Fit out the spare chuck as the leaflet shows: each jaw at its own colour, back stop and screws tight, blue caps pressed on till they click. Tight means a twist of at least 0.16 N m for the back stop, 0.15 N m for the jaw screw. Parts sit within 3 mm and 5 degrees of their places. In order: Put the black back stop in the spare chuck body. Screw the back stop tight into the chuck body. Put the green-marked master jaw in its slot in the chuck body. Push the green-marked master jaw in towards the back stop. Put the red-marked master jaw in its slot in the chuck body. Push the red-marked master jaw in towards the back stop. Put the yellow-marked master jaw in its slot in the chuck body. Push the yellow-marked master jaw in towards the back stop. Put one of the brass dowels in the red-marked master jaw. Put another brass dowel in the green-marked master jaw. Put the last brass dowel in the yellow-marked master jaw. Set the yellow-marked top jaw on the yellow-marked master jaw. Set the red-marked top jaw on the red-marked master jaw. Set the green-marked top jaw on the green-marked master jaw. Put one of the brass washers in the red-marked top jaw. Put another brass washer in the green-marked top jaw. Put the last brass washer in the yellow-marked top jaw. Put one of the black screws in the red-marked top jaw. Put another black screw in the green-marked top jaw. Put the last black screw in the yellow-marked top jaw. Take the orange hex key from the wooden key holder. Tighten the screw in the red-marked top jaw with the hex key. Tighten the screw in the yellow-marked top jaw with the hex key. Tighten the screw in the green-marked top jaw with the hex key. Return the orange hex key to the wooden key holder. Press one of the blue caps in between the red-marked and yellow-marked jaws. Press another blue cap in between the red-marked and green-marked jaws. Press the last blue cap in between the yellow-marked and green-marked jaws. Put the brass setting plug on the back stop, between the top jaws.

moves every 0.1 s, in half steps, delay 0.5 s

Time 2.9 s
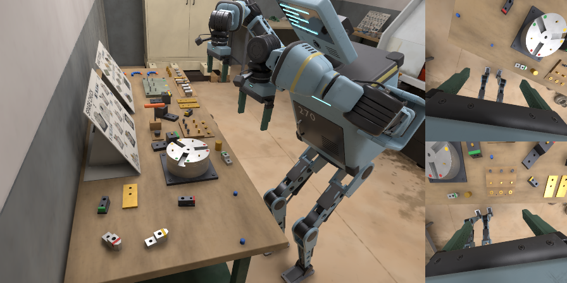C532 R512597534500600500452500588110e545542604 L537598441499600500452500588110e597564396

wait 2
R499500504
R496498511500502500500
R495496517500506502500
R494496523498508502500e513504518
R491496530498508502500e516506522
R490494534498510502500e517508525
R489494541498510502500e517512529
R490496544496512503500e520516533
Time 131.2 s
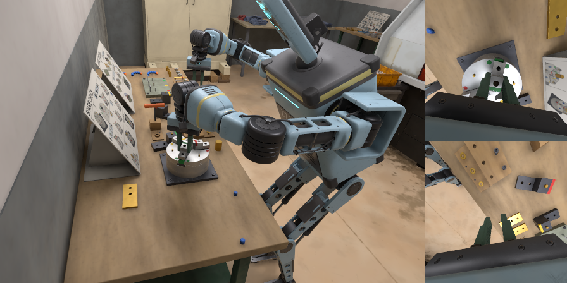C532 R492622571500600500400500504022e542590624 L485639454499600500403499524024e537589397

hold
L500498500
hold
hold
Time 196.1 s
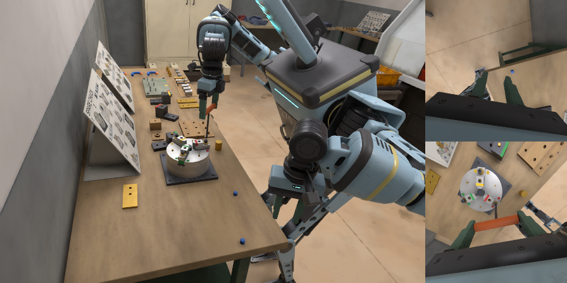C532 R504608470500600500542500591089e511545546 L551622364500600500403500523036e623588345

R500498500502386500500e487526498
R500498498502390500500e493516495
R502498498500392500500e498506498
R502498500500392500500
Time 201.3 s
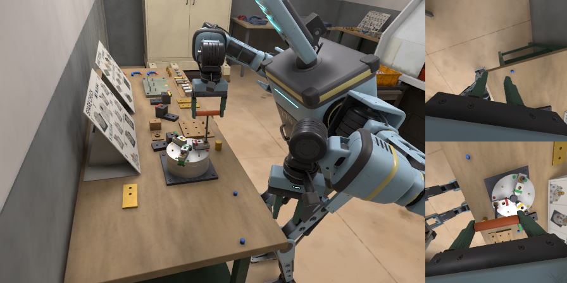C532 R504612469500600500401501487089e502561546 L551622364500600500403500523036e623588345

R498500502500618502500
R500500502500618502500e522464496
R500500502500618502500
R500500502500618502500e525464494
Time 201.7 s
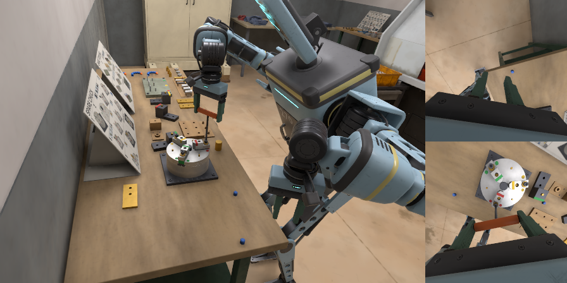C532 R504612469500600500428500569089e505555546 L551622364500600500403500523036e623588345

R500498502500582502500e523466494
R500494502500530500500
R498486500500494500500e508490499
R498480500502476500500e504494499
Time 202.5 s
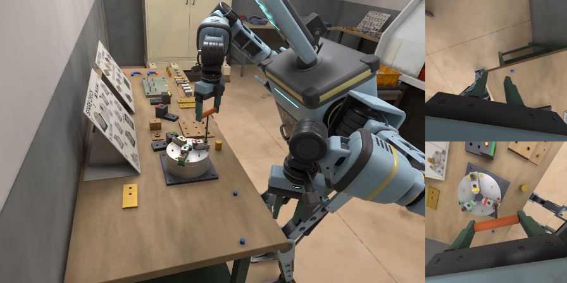C532 R504612470500600500561500579089e512543545 L551622364500600500403500523036e623588345

R500496498502384500500
R502498498500384500500e482530501
R500498498500384500500
R500496498502386500500e487524498
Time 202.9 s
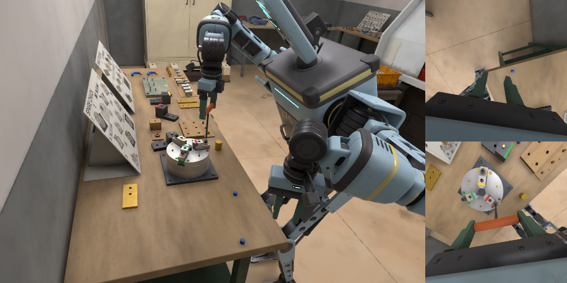C532 R504608470500600500526500597089e511544546 L551622364500600500403500523036e623588345

R502498498502386500500
R502498498500384500500e487526498
R502498500500384500500
R502496500502386500500e491520497
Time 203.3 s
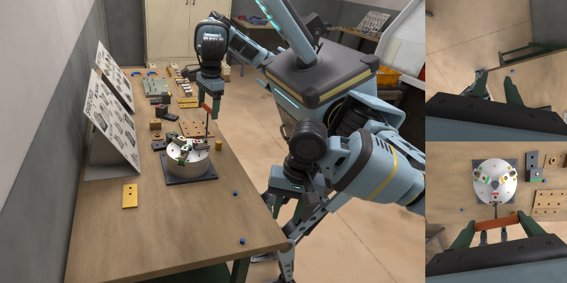C532 R503608469500600500444500583089e507551546 L551622364500600500403500523036e623588345

R502496500502386500500
R502496500500384500500
R502498500500384500500e492522499
R500498500500384500500
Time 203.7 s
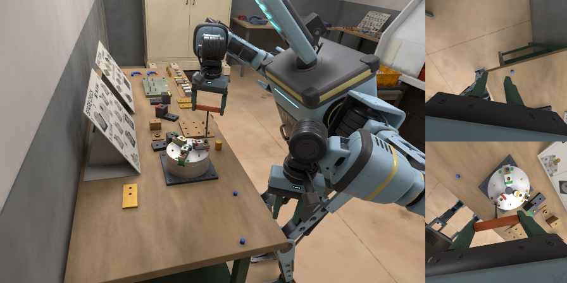C532 R504607469500600500401500511089e504557546 L551622364500600500403500523036e623588345

R502498500500384500500
R502498502500384500500e494520499
R500496502500384502500
R500496502500386502500e495516497
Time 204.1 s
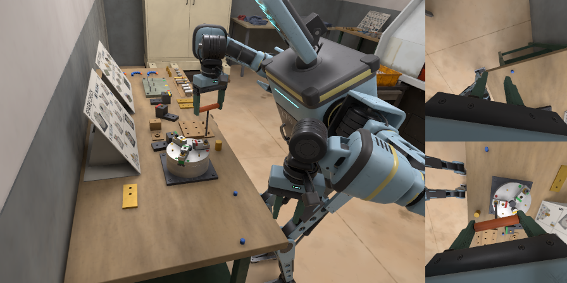C532 R504606469500600500427500432089e501563545 L551622364500600500403500523036e623588345

R500498500502386500500
R500496502502384500500e495518497
R500498502500384500500
R500498502500386500500e497514494
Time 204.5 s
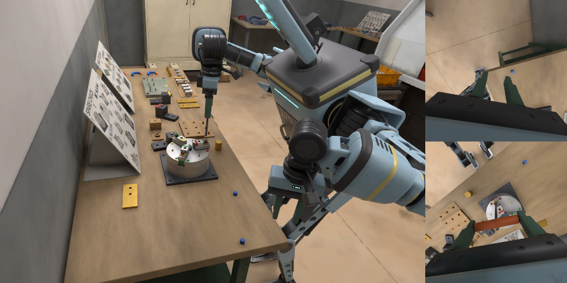C532 R504606469501600500504500400089e500567544 L551622364500600500403500523036e623588345

R500500500500418500500
R498498500500464500500
R500498500
hold
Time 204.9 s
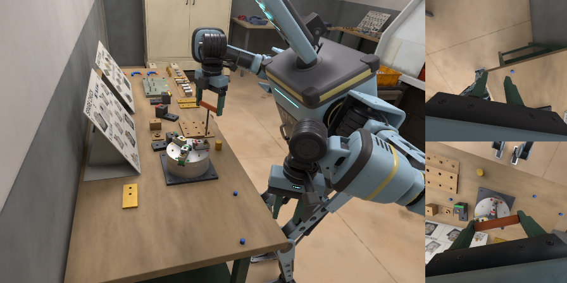C532 R504605470500600500578500438089e499571543 L551622364500600500403500523036e623588345

hold
hold
hold
hold
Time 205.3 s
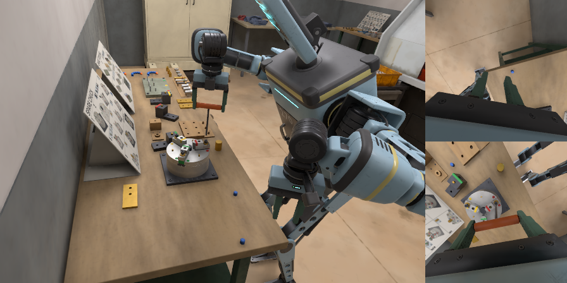C532 R504605470500600500600500491089e498574543 L551622364500600500403500523036e623588345

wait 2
R500510500500498500500
R500520500500496500500
R500526502500494500500
R500522502
R500518500
R500516500500508500500e499498506
R502510500500548500500e506468511
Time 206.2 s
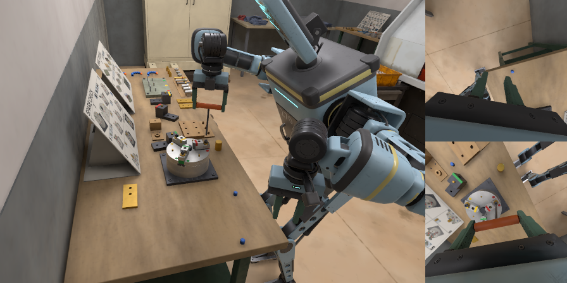C532 R504605470500600500600500492089e498574543 L551622364500600500403500523036e623588345

R502502500500592500500e508460511
R502500498500616500500
R500500498500620500500e506478499
R500500498500618500500
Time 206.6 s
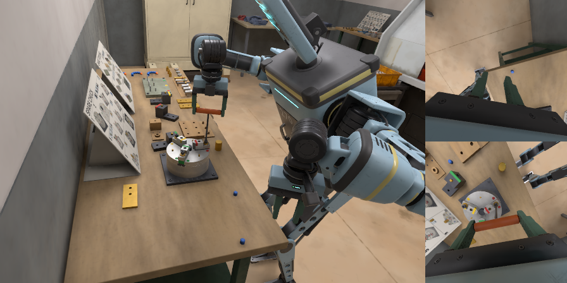C532 R504610470500600500600500495089e498577543 L551622364500600500403500523036e623588345

R500500498498618500500e506478501
R499500496500620502500
R497500496500620500500e508476499
R497500496500618500500
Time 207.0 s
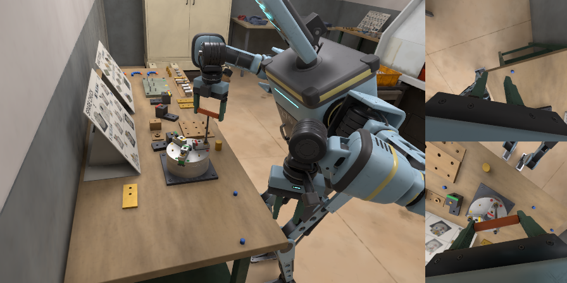C532 R504612470500600500587500451089e499572545 L551622364500600500403500523036e623588345

R498500498498618502500e509474505
R498500498498614502500
R496500499498608500500
R496500499500608500500
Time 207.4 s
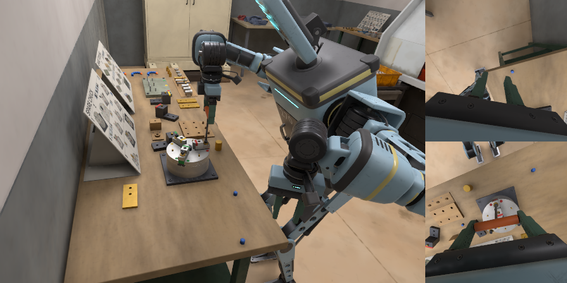C532 R504612469500600500505500400089e500567545 L551622364500600500403500523036e623588345

R496500499500614500500
R496500501498618502500e510476500
R496500503498620502500
R496500503498620502500e515468503
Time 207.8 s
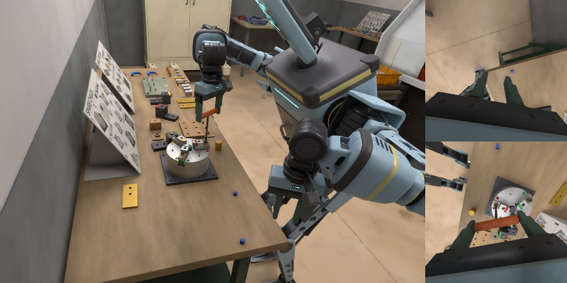C532 R504612469500600500427500432089e502562545 L551622364500600500403500523036e623588345

R496500503500620500500
R498500502500620500500e518466499
R499500504500620502500
R499500504500618502500e520466498
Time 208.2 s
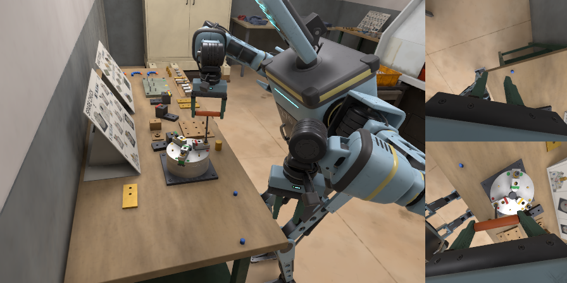C532 R503612469501600500400501509089e503559545 L551622364500600500403500523036e623588345

R499500504500618502500
R501500504500620500500e525462494
R500500502500618500500
R500498502500580502500
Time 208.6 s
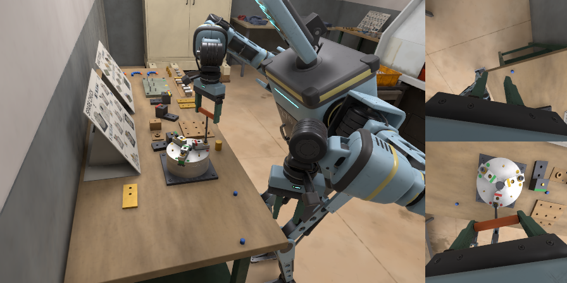C532 R503612469501600500445501583089e506552546 L551622364500600500403500523036e623588345

R500494500500530502500
R500486500500494502500e490512504
R500478500500476500500e481526507
R498484500500448500500
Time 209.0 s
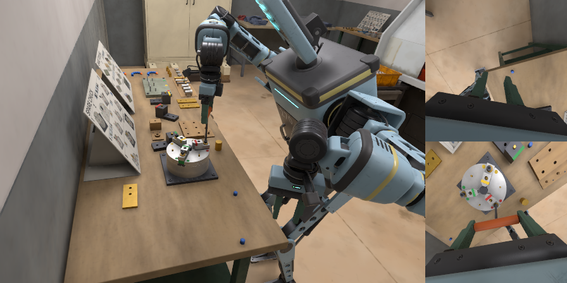C532 R503612470500600500530500595089e511545545 L551622364500600500403500523036e623588345

R498492498502412500500
R499496496502390500500
R499498496502386500500e482530499
R500498498500384500500
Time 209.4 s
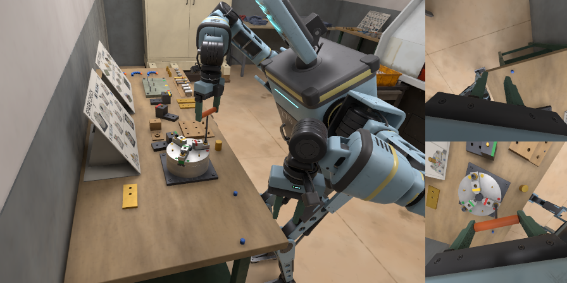C532 R503611470500600500559500581089e512543545 L551622364500600500403500523036e623588345

R502498498500384500500e487524498
R502498498502386500500
R502496498502386500500
R502498498502388500500e491520495
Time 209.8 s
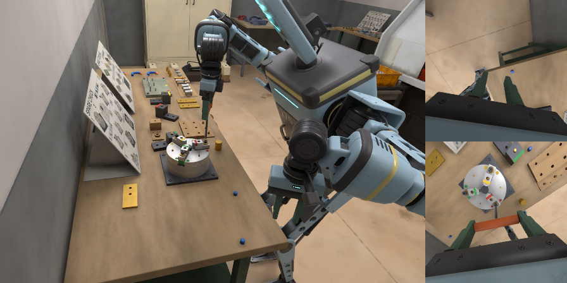C532 R503608470500600500505500600089e507550546 L551622364500600500403500523036e623588345

R500498498500392500500e496510499
R502496498500392500500
R504496499500390500500e493516497
R504498499502386500500
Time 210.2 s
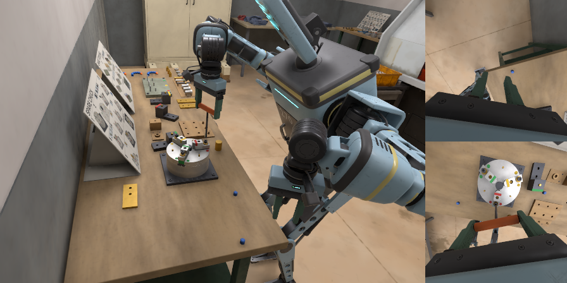C532 R503608469500600500427500569089e504556546 L551622364500600500403500523036e623588345

R502498500502384500500
R502498502500384500500e491524497
R502496502500386500500
R502496502500384502500e495514497
